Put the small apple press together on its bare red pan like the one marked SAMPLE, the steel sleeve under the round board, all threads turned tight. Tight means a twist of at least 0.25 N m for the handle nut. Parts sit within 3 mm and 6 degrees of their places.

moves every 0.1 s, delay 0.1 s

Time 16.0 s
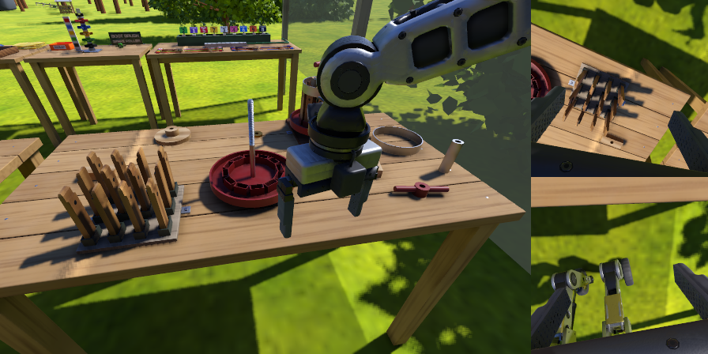C536 R520574316500600500593500537110e584490297 L428506309500600500407500463110e421475241 E479536

hold
R500497500 L500497500
R500490500e500491500 L500490500e500491500
R500482500e500482500 L500482500e500482500
R500477500e500477500 L500477500e500478500
R500477500e500478499 L500477500e501479501
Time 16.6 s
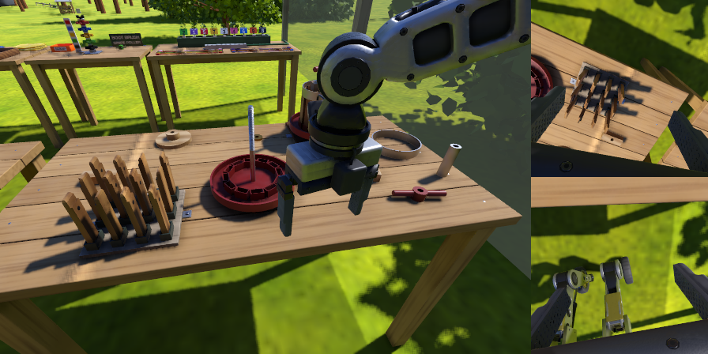C536 R520573316500600500593500537110e584490297 L428505309500600500407500463110e421475241 E479536

R500481500e500480501 L500481500e500479500
R500489500e499485502 L500489500e498484498
hold
hold
hold
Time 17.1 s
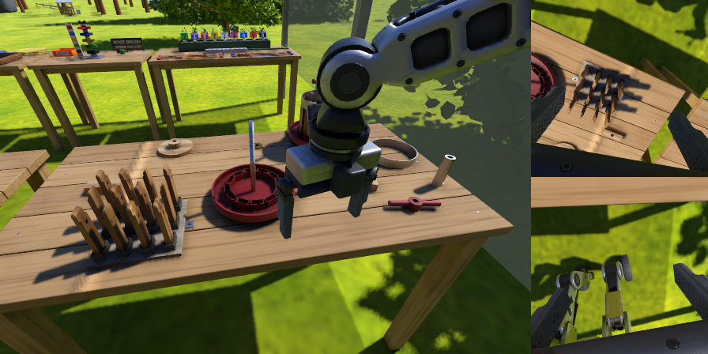C536 R520574316500600500593500537110e584490297 L428506309500600500407500463110e421475241 E479536

hold
hold
B501500498
B502500491
B505500480
L501500501 B507500469
